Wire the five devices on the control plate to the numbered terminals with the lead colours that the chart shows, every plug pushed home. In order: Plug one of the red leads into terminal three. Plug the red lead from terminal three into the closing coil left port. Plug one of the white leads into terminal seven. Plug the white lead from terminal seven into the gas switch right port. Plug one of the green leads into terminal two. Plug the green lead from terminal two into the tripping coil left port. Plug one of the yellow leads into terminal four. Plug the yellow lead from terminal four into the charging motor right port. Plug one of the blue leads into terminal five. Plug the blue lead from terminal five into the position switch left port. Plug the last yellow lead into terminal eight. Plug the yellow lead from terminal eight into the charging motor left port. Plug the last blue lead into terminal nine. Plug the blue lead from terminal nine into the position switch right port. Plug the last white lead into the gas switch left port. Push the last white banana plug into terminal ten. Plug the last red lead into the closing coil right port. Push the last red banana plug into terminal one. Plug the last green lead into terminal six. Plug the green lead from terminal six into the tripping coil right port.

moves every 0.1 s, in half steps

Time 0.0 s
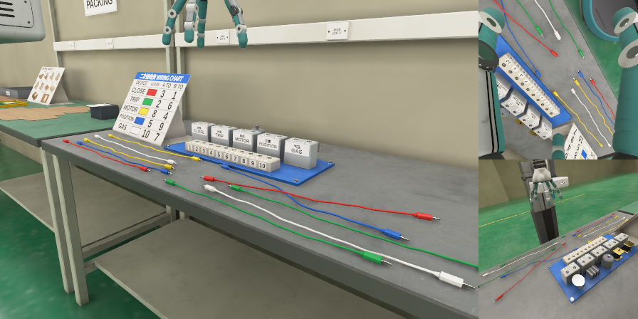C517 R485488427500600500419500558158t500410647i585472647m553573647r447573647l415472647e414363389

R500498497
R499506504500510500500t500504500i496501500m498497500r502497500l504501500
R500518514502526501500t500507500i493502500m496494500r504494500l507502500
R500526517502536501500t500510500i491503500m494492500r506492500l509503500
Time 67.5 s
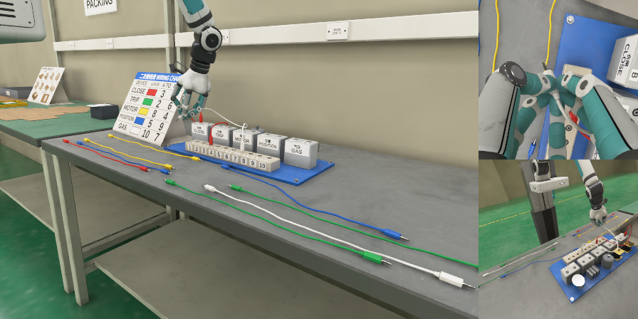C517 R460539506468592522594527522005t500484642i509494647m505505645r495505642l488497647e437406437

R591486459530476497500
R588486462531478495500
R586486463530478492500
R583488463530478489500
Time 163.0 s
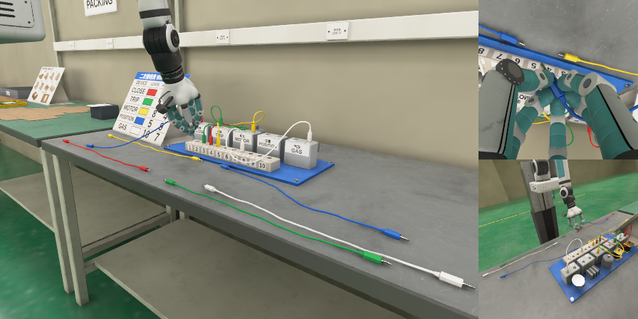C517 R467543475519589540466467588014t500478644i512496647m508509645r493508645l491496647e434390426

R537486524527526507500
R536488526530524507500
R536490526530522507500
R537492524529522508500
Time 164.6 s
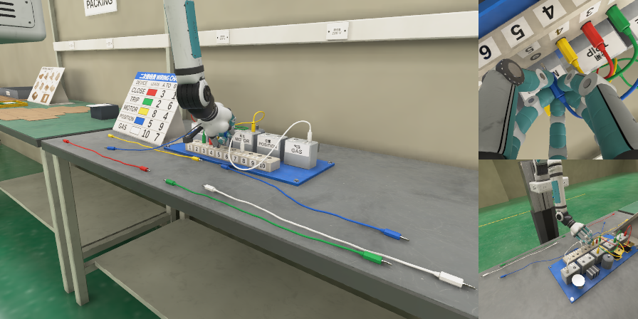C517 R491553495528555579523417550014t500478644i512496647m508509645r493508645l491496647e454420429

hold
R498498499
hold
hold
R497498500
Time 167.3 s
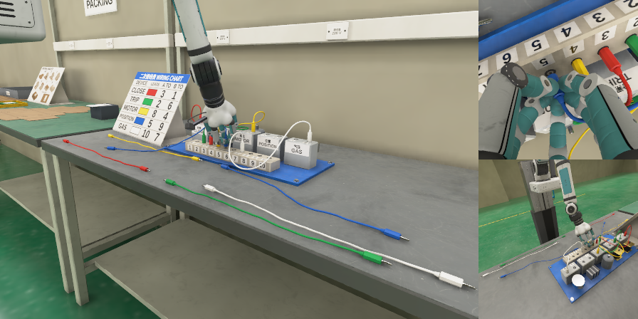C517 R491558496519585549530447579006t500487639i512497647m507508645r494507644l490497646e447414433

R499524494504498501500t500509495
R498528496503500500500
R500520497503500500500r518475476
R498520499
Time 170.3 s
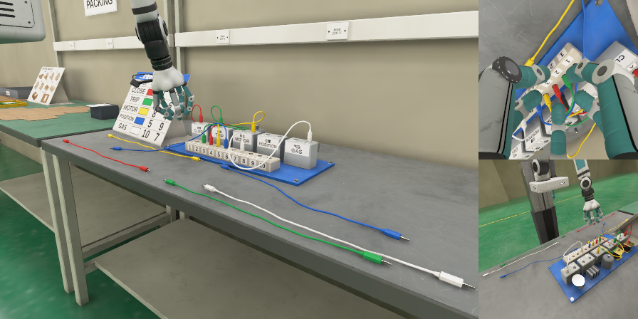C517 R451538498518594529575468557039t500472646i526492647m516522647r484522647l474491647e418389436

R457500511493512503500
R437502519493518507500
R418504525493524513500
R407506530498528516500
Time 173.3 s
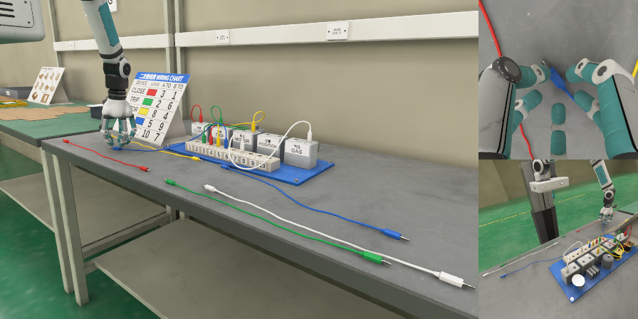C517 R393569520491600501598509484039t500472646i526492647m516522647r484522647l474491647e394422461

R501528498
R501516496t500501500i498500500m499498500r501498500l502501500
R501508496t500499500i495501500m497496500r503495500l505502500
R501508496
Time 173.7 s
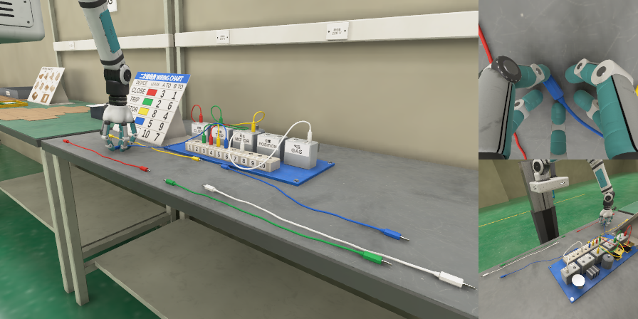C517 R393572520491600502598509484038t500471646i524492647m516521647r485522647l476492647e394425462

R501510496i495502500m497495500r503495500l505502500
Ri495502500m497495500r503495500l505502500
Rt500501500i495502500m497495500r504495500l505502500
R497508498500498500500t500501500i495502500m496495500l505502500
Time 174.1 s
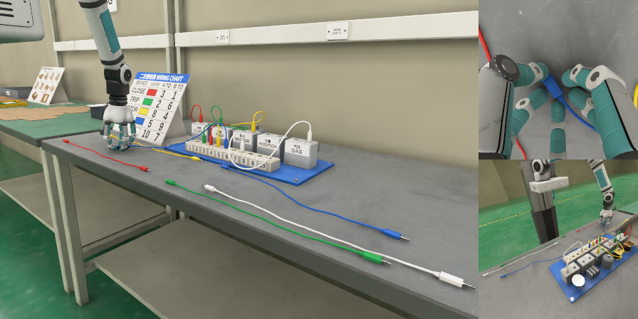C517 R393572520492600502598508484034t500469647i518494647m512516647r486519647l481494647e394425462

Rt500501500i494502499m496495499r504494499l506502499
R497508498i494502500m496495500r505494499l506502500
Ri495501500m496495500l505502500
R500504497i495501500m498498500r504494499l500500499
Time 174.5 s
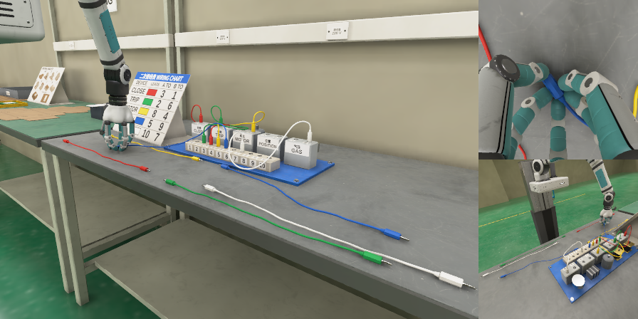C517 R393572520492600501598508484026t500470647i512496647m508511648r489515647l486496648e394426462

Ri494502499m500499499r504495499l500499499
R499502494i499501499r503495500
R499496494i497501499m499497499r501499499l502500499
R499488494t500511496i485505491m491486491r508488492l515504492
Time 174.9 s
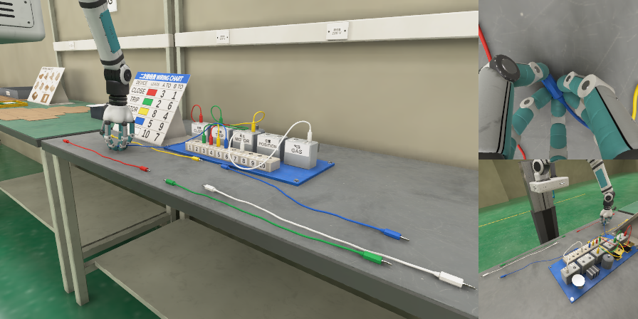C517 R393572520492600501598509485024t500469647i511496648m508512647r491512648l485495647e394425462

R500474497t500520490i473509479m483476480r515479481l527509481
R500462497t500526486i466511470m479471471r520473473l534511473
R501450496i466512470m481473473r519476475
R501446496i467513471r516477478
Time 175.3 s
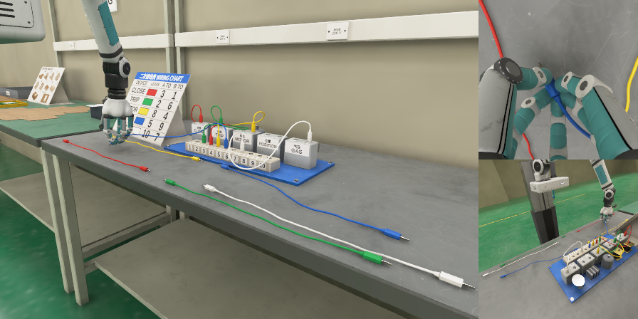C517 R392565520492600502598509484011t500475645i508495646m505506645r495507643l487496646e394419460

R501462498i467513471r516478479
hold
hold
hold
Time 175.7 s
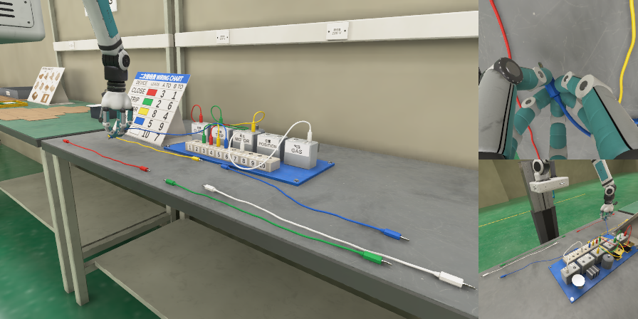C517 R393561520492600501598509484011t500475645i509495646m505506645r495507643l487496646e394416459

R500496497
hold
hold
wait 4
R502494497
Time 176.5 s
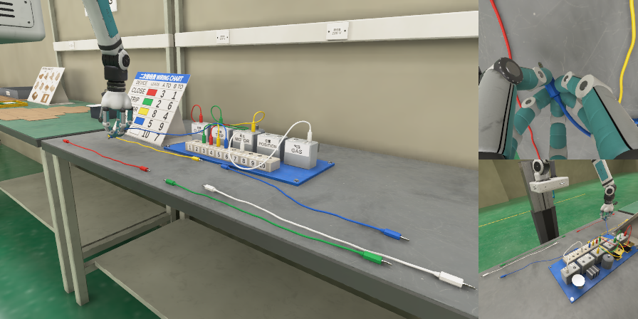C517 R392561520492600501598509484011t500475645i509495647m505506645r495507643l487496646e394415458

R511474495502494501500
R523452492504486505500
R544442487504478508500
R564442482506470509500
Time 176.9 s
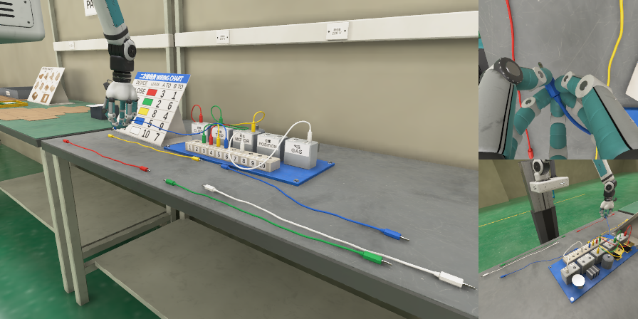C517 R399551518488599503599513497011t500475645i509495647m505506645r495507643l487496646e398409455

R580448481509466511500
R590454478511466513500
R593460476512466511500
R593464476515466510500
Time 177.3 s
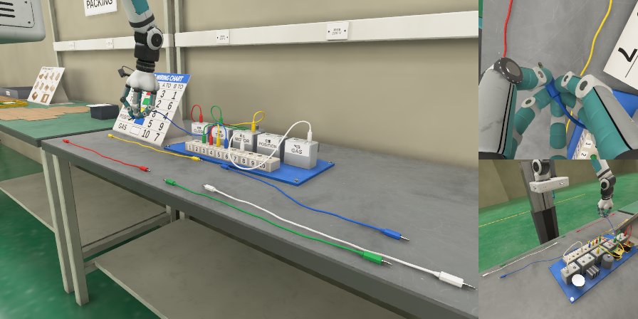C517 R418542514478597507595520524011t500475645i509495647m505506645r495507643l487496646e410402449

R592468477517468510500
R592472477520468510500
R592474477521470508500
R591476479524470505500
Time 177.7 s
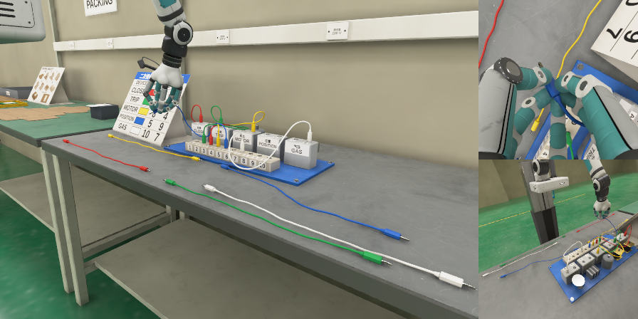C517 R438536510469594515586521548011t500475645i509495647m505506645r495507643l487496646e423400442

R587480478528472503500
R584482479528474503500
R581484479527474500500
R580484481528474495500
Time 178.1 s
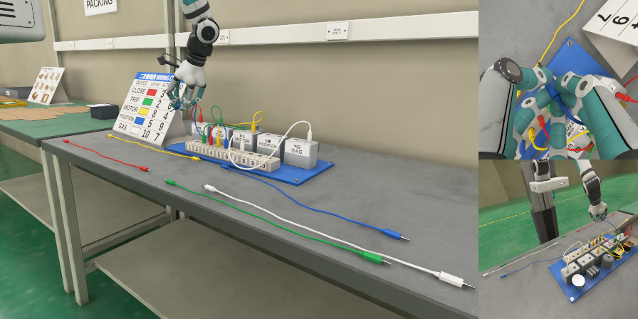C517 R456532506464589527574509567011t500475645i509495647m505506645r495507643l487496646e434401436

R580484481529476494500
R576486480530476492500
R574490482529478491500
R572490482530478489500
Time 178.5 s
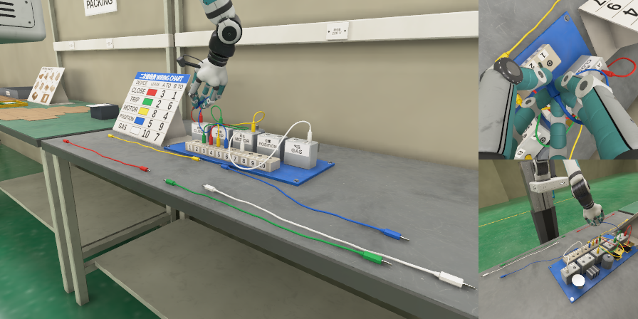C517 R472530503463584540561489578011t500475645i509495647m505506645r495507643l487496646e443403430

R570490484529478487500
R568492484530480485500
R565494485529482484500
R565494485527482483500
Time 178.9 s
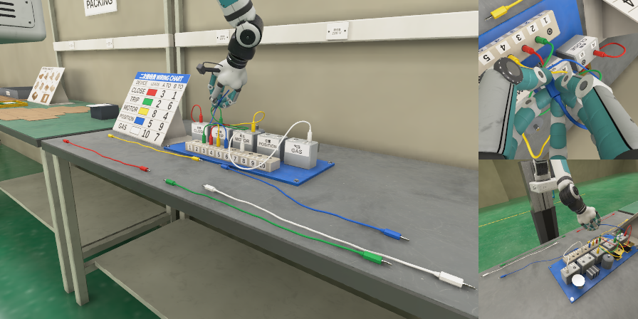C517 R487528501465578552546466582011t500475645i509495647m505506645r495507643l487496646e451407424

R564494487528482481500
R563496488527482480500
R560498489526482477500
R559498490526484477500
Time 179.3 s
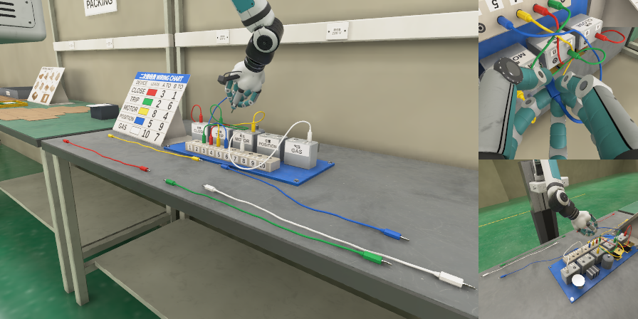C517 R501528499469572563528444578011t500475645i509495647m505506645r495507643l487496646e457412420

R557500489526484477500
R559502490525484476500
R556504491524486473500
R553508494524486473500
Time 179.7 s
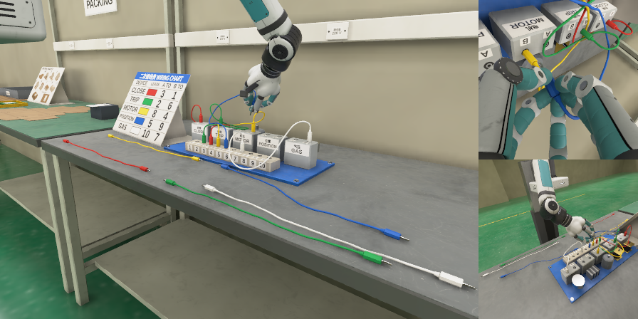C517 R514528497474564572507427568011t500475645i509495647m505506645r495507643l487496646e462419416

R550514496523486472500
R547522497521486474500
R538532498519488477500
R527542500514492480500
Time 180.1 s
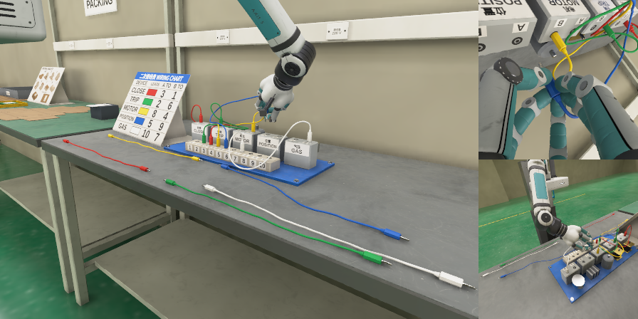C517 R523534497477558578486419556011t500475645i509495647m505506645r495507643l487496646e467431414

R514542500509496487500
R504534501
R500518500
hold
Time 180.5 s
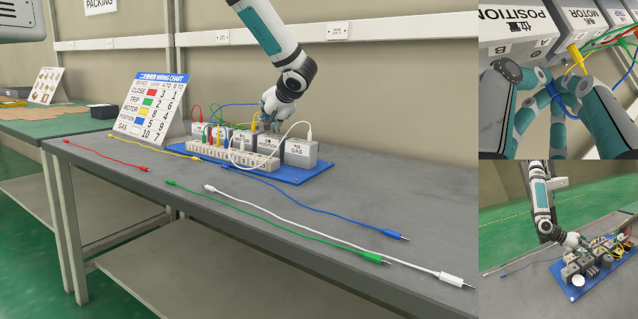C517 R525541498478557579483418554011t500475645i509495647m505506645r495507643l487496646e468439414

hold
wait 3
R496498499
hold
hold
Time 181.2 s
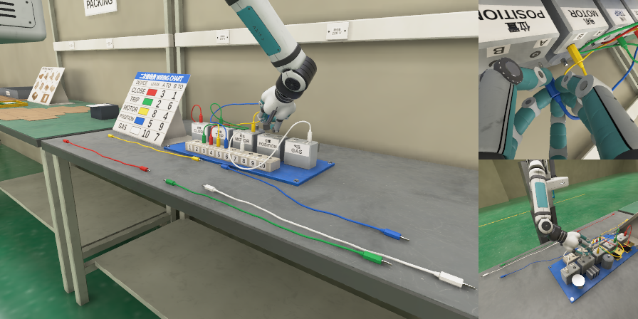C517 R525541498478557579483418554011t500475645i509495647m505506645r495507643l487496646e468439414

hold
R499504502499500504500
R499512502498500506500
R499514502
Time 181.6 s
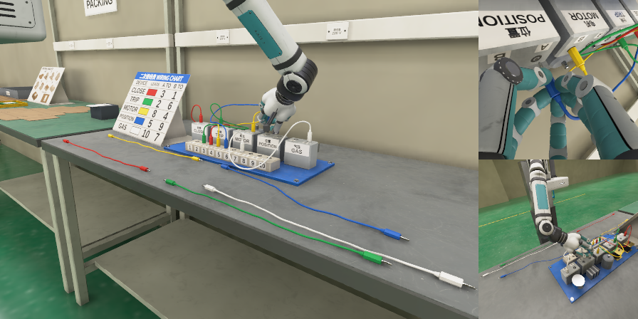C517 R525543498477557579485418555011t500475645i509495647m505506645r495507643l487496646e468442414

R498510499
R498508499
R498508499
R497508500
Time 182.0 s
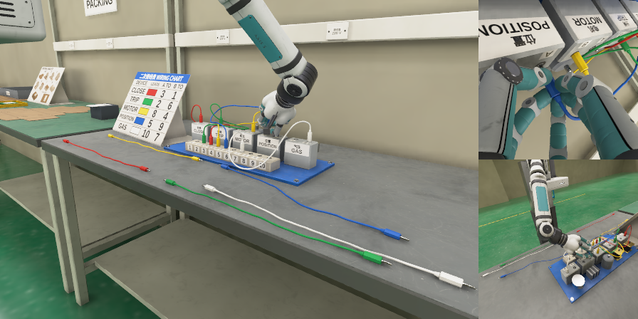C517 R525544498477557579485418555012t500475645i509495647m505506645r495507643l487497646e468444414

R497504500
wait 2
R496506499497500498500
R497510498491500496500
R496508499479500495500
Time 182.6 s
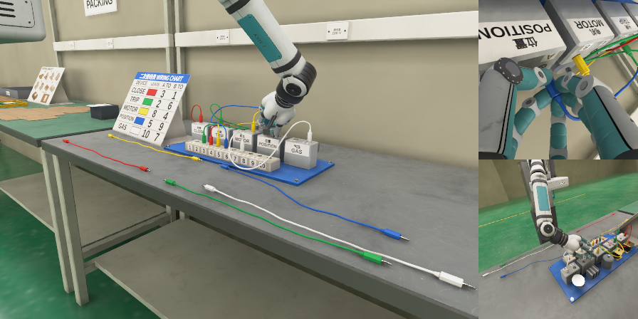C517 R525546498478560577484420557012t500476645i509495647m505506645r495507643l487497646e468444415

R497502500469500492500
R497500498463500490500
R496500495459500488500
R496502499459500488500t500513492
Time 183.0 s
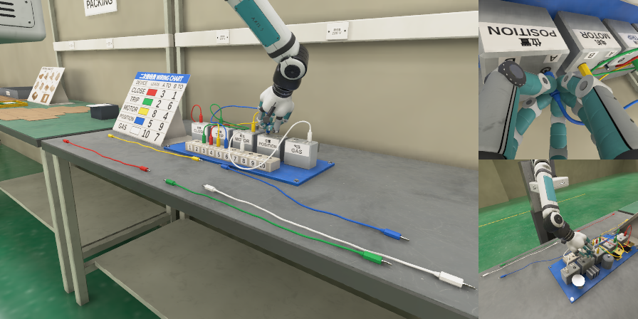C517 R524546499482578560479437575005t500484640i509495647m506505645r495507643l487497646e465436420

R497504500464500489500
R497512498482500494500t500511494
R496520495500500500500
R496526495506500502500
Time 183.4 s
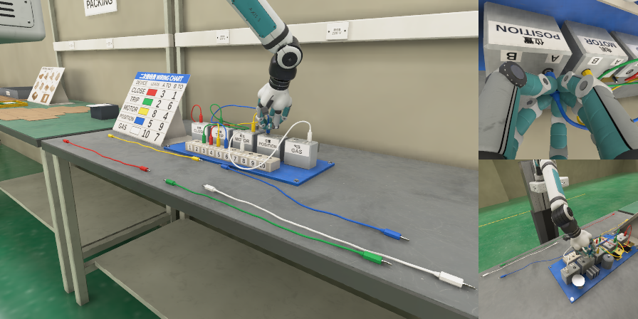C517 R524546499486586550476448582005t500485640i509495647m506505645r496507642l487498646e463435423

R495530497505500503500i466513470m480476474l533508473
R495524497r516477479
hold
hold
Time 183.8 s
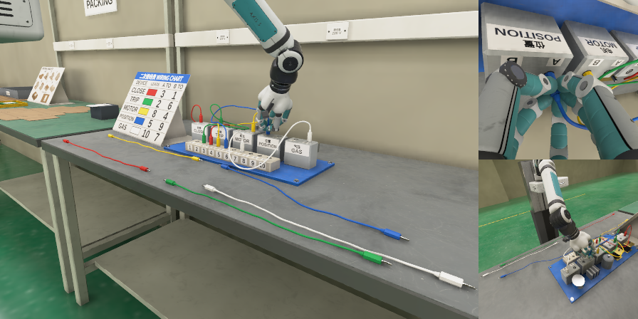C517 R525547499485584552477446581005t500485640i509495647m506505645r496508642l488499646e463437422

R496510499t500509495i469512474m482478478r514479482l530507477
R497500500t500504500i484507487m491490490r506490493l517503489
R497498500t500497504i504501497m502506499r496504502l499497498
R497496498t500495506i510499500m506512502r492510504l493496501
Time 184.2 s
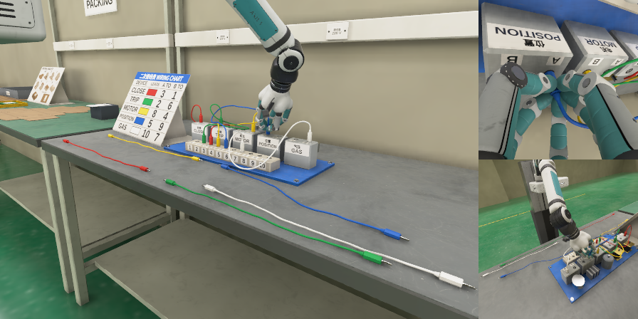C517 R525547499485584551477446581010t500483643i512495646m507508644r494509643l486497646e463436422

Rt500494505i511499500r491511504l492495500
R497496498t500495503r495507502l493496501
R498488496t500498502i504499501r498502501l497499501
R501478491t500498501i502499500m502502500r499501500l498500500
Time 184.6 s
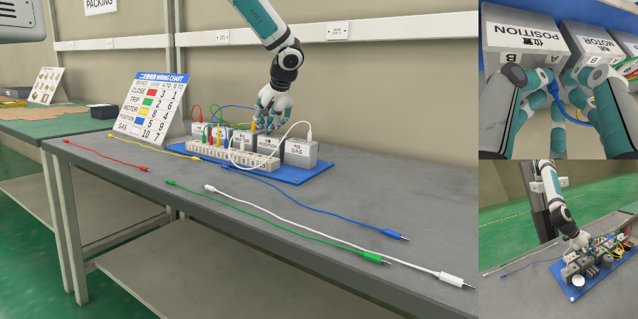C517 R524545499484584551477446581027t500477648i521493647m512517647r487517646l479493647e463435422

R503466485t500496499i504498500m503504500r497504500l496499500
R502454480498500499500t500495499i505498500m504505500r497505500l495498500
R494442474492500494500t500497499
R481436472484500488500
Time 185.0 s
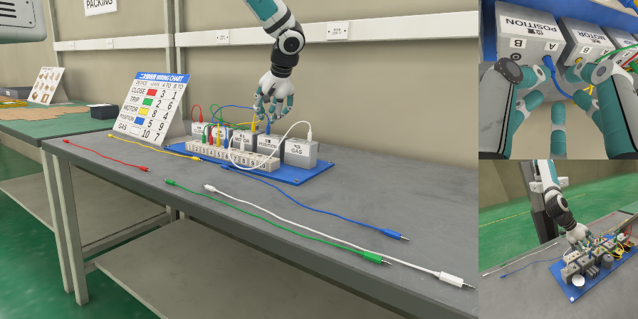C517 R525535494487587548476450583037t500473647i525492647m516521647r485522646l475492647e462425420

R454438475478496487500
R426448479475490487500
R406466487475486487500
R399484494476482485500
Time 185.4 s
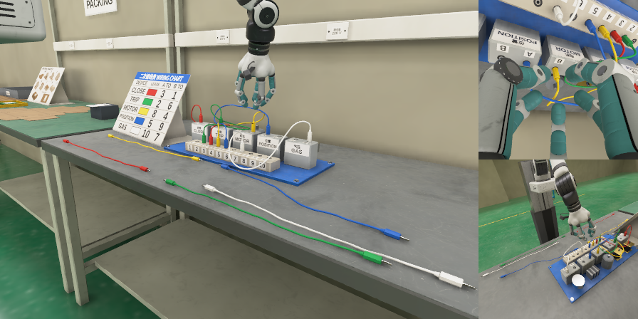C517 R509527490494595532465468588038t500473647i526491647m516522647r484522646l474491647e451404421

R395500499477478484500
R396512502479476485500
R399524504482476484500
R403532505483474486500
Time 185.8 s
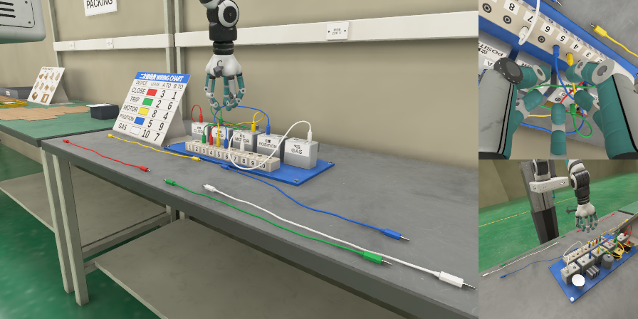C517 R487530490502598518447486584038t500473647i526491647m516522647r484522646l474491647e439395427

R406542504486472485500
R410552505488472486500
R422560506489474487500
R435568505493474490500
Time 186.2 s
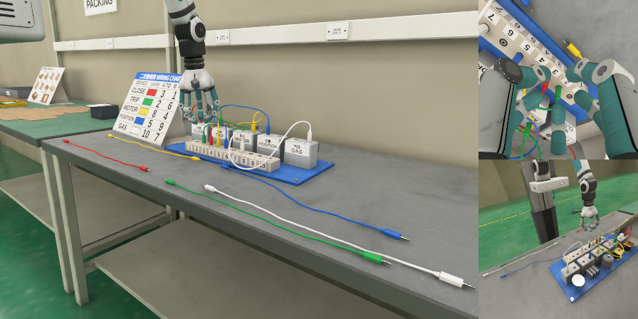C517 R469542492509599510430499572038t500473647i526491647m516522647r484522646l474491647e431396435

R450570501494478491500
R466566500497482493500
R480558500499488494500
R491548499501492496500
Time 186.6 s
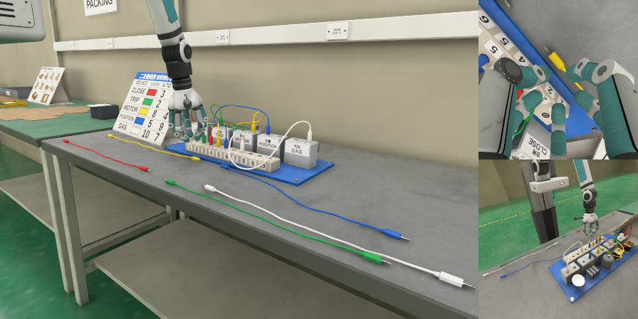C517 R463556492513599509422505563038t500473647i526491647m516522647r484522646l474491647e429405443

R497528498
hold
hold
R500496497500498500500
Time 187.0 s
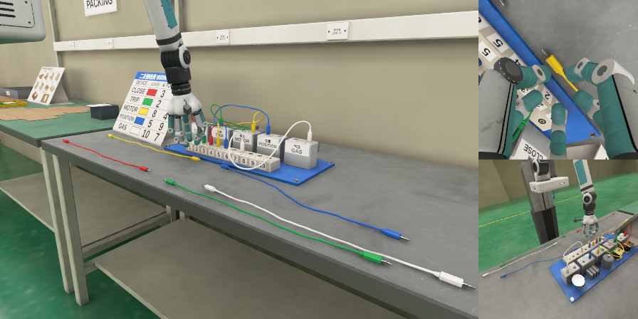C517 R463559492513599509421505562038t500473647i526491647m516522647r484522646l474491647e429408444

hold
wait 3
R502500497
R503500495
hold
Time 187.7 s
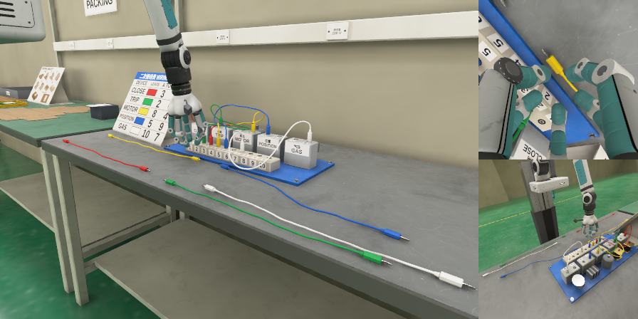C517 R463559492513599509421505561038t500473647i526491647m516522647r484522646l474491647e429408444

hold
hold
R502534497505500503500
R503566495508498506500
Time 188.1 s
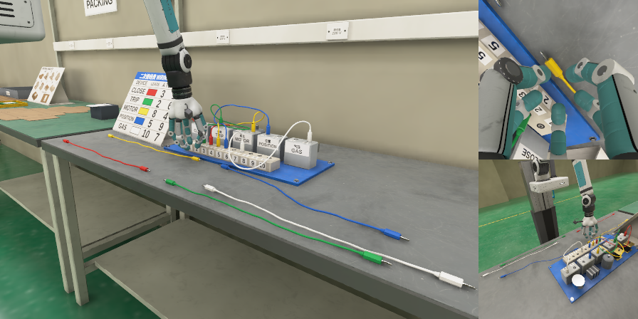C517 R463564492511599511421502561038t500473647i526491647m516522647r484522646l474491647e430410444

R502564494
R501538496502500501500
R500518500500500503500
R500510500498500503500
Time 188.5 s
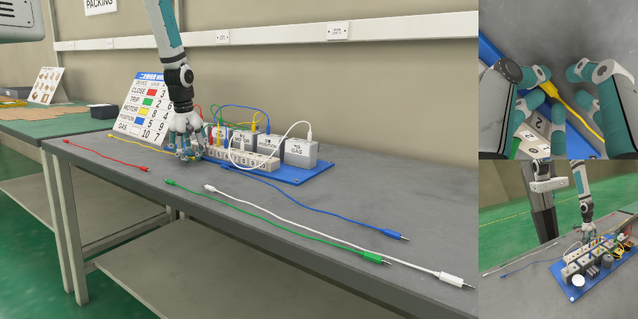C517 R463572491509599512421500561038t500473647i526491647m516522647r484522646l478491645e433418446

R498504496496500502500l495500501
R493502490495500504500l494500502
R490504483491500509500l494500502
R486504478487500511500i502500501
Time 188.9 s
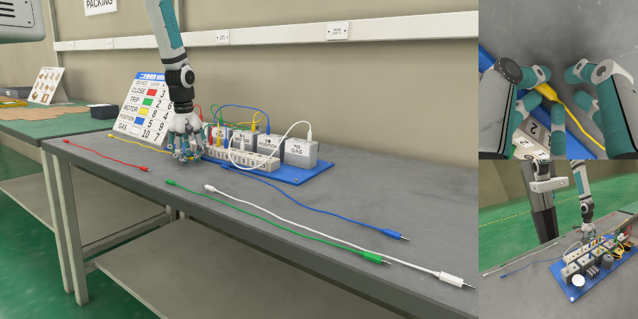C517 R461572489506600507421500561038t500473647i524492646m515522646r483522647l472492647e433418447

R481502474489500509500l499500500
R480500473490498507500i503500501l501500499
R483500478l502500499
R492498487r509500499
